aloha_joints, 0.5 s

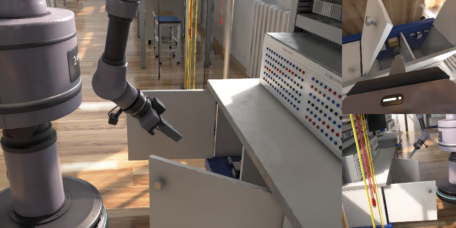R joints 37 82 113 -30 -63 16, 442 -120 575, 67 24 -71, -17 97 17, 0. Torso joints 60. Camera 324 -1034 1046, 10 91 -40, 99 -11 1
[0.654, 1.426, 1.971, -0.528, -1.105, 0.275, 0.00, 0.060]

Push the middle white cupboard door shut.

[0.925, 1.519, 1.662, -1.069, -0.886, 0.187, 0.00, 0.060]
